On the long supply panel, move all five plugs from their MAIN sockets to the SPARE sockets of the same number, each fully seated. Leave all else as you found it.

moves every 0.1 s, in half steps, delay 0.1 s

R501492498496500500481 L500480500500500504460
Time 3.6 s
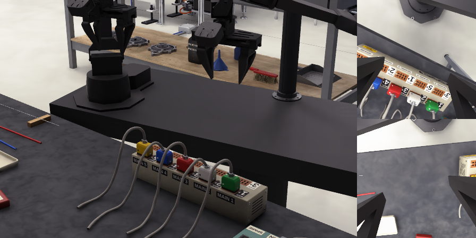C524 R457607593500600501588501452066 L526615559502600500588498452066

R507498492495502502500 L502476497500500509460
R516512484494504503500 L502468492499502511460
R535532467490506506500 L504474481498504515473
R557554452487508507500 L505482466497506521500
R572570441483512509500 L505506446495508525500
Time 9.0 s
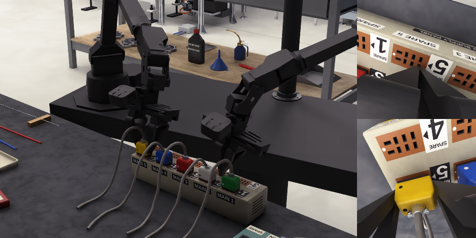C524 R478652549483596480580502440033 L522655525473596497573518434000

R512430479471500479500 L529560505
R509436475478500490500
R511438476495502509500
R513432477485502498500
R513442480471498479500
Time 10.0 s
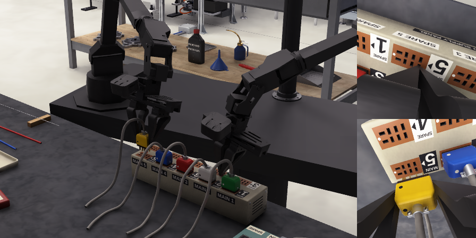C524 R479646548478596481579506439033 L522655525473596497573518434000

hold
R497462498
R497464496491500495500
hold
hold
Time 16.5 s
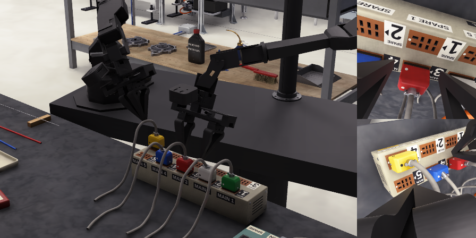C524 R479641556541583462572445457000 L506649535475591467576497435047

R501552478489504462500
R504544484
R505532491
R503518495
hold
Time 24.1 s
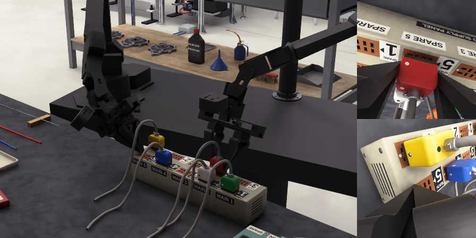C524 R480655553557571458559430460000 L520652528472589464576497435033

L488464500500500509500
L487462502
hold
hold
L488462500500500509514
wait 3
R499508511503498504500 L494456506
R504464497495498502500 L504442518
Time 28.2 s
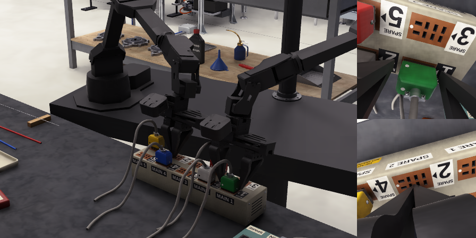C524 R495654546483597485580504440000 L526654511486597480575497434047

hold
L491484495498500503460
L491484495498500503460
L491484495498500503462
hold
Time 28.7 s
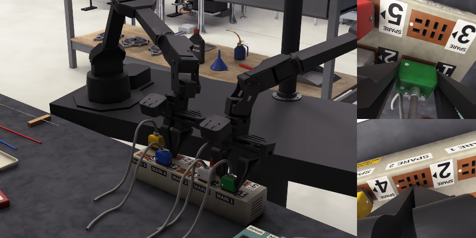C524 R495654546484598485580504440000 L525654511486597480575497434033

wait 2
L486466497490500501500
L480448496487500499500
L476430494496500519500
L475416491509502537500
L474422493500502525500
L475428495484500507500
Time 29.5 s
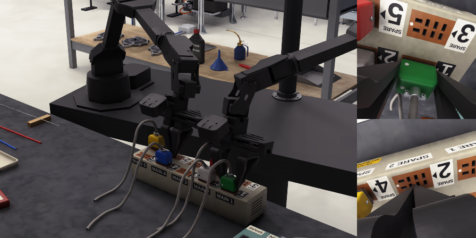C524 R495654546484598485579504439000 L525653511486597482575499434033

L475422495489500516500
R491556520 L477418492504502534500
L474428493496502523500
L477432496482500504500
L477426496490500513500
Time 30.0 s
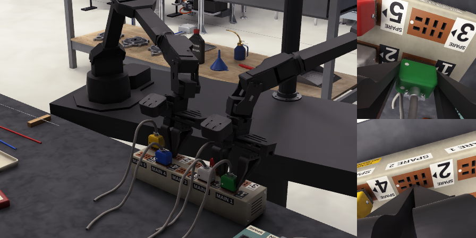C524 R495654546484598485579504439000 L525653510485597482575500434033

L476424494507502533500
L482446495501500519500
L493458487482496495500
L495460493492496502500
L491462504511504525500
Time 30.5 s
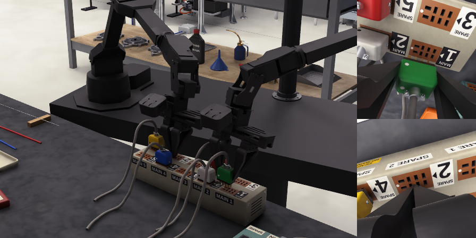C524 R495654546484598485579504439000 L524646509483596477576498435033

L497474505514502519500
L511474497504498497500
L513472498493496487500
L501474507492500489500
hold
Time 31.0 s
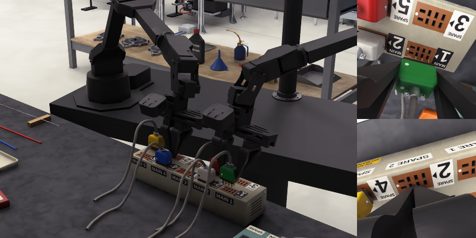C524 R495654546484598485579504439000 L525647510484597482575500434033

hold
hold
R499510511506500501500 L498456503494500510500
R503468506497500496500 L504428514488502518500
R509446528488500489500 L515398527479502525500
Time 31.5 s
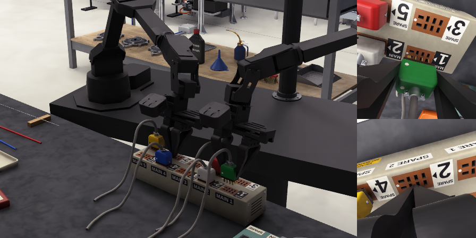C524 R495654546484598486579504439000 L526647511486597480575497434033

R510432556481498480540 L516368541474502531500
R494430577472498473540 L505364558473502533500
R473442586469496469537 L482378570475502529500
R445462582473498471500 L451418580482502520500
R425476573478502474500 L424458586488502509500
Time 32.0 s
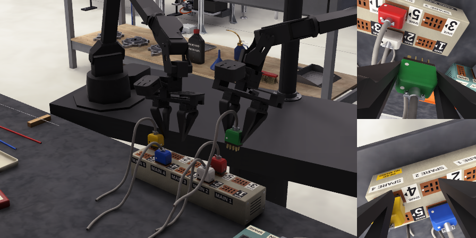C524 R493648561498596474580486442047 L526629522472590466576499435033

R436478554480502478500 L405482584
R456478537485500482500 L403508576497500501500
R478478522488500489500 L420532556508500493500
L444554535519500486500
L468566516526500482500
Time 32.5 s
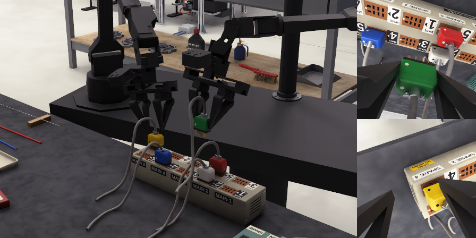C524 R484648569507594467578474443047 L510634537475591468575497434033

L486562504525498484500
R499478497 L495546497519498490500
L497532496
L495520497
L494512499501500503500
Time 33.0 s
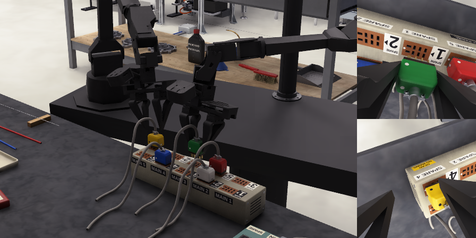C524 R484648569507594467578474443047 L509647538485596479575497434033

L496508500
hold
hold
hold
L498494503501498503500
L496498507503498504500
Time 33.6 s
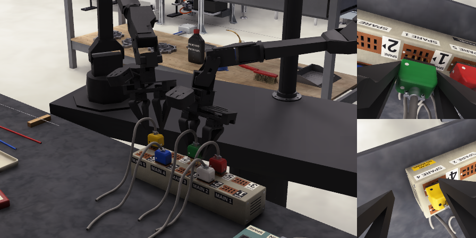C524 R484648569507594467578474443047 L509649538485597479575497434033

L496502507503498502500
L497502505
L498506503502500501500
L497506501500500500500
L497504501
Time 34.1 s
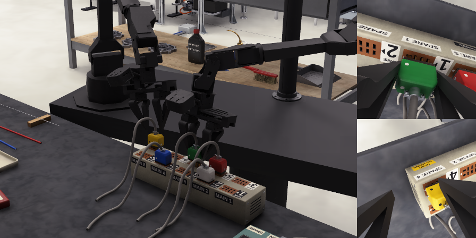C524 R484648569507594467578474443047 L509651538486597480576498435033

hold
hold
L508530507500500496500
L514556512499502490500
L515564515495500481500
L515562515491500475500
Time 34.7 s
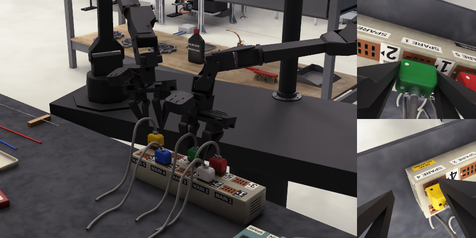C524 R484648569507594467578474443047 L509652538486597479575497434033

L516552511504500489500
L521542507517500507500
L517550510511500497500
L514556512497500480500
L516546509500500484500
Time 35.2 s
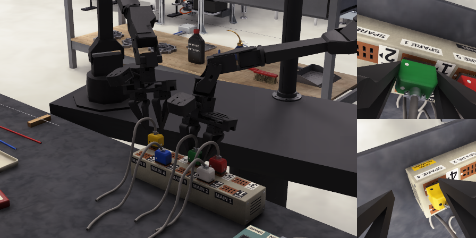C524 R484648569507594467578474443047 L509653538484597480575499434033

L519538506510498499500
L518542508507500492500
L515550511497500480500
L517540510500500484500
L518532508508498498500
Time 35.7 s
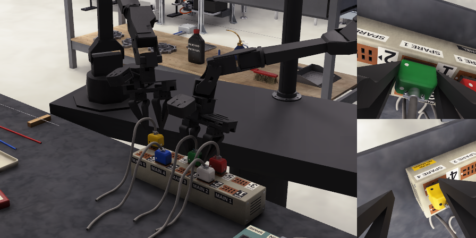C524 R484648569507594467578474442047 L509654538486597478575496434033

L517540510507498492500
L516546513497500480500
L517538510502500485500
L518528508508500498500
L516530509510500499500
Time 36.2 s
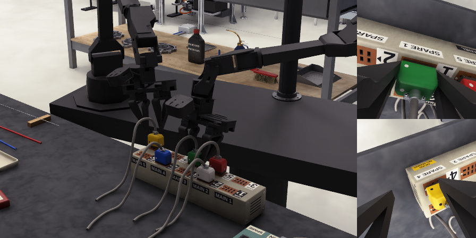C524 R484648569507594467578474442047 L509654538486597478575496434033

L510530510502500492500
L502502508497500494500
L493474505496500500500
L494466503497500505500
L492466502
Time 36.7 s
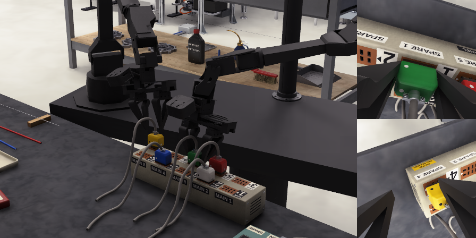C524 R484648569507594467578474442047 L509654539485597479575497434033

hold
hold
L494474499499500506500
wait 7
L494474499499500506514
hold
hold
hold
L496470503
L504450514498500508500
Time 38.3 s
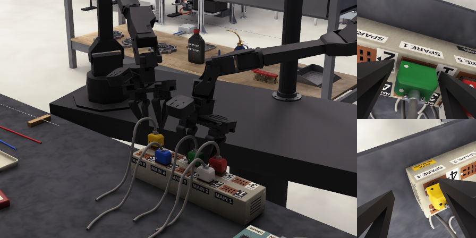C524 R484648569507594467578474442047 L509654538485597479575497434047

R507480492 L519430524500502509500
R521482482496500503500 L543416533505502512500
R543484469499500506500 L566418530512504511460
R574486454504500514500 L589438501522504510460
R594486442507500520500 L601460462528504507471
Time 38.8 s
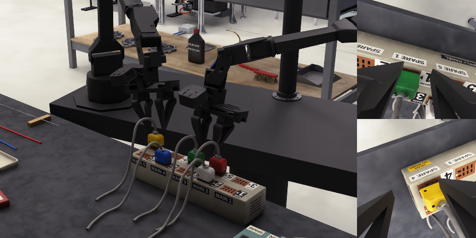C524 R488648566504595468578477441047 L519649543485598485574501432004

R596484426509500528500 L587478418534502505500
R579482411512502532500 L561488387536498502500
R529484406513502530500 L522488382536498502500
R483484408511504525500 L494486396530498503500
R459488422 L476498427520498504500
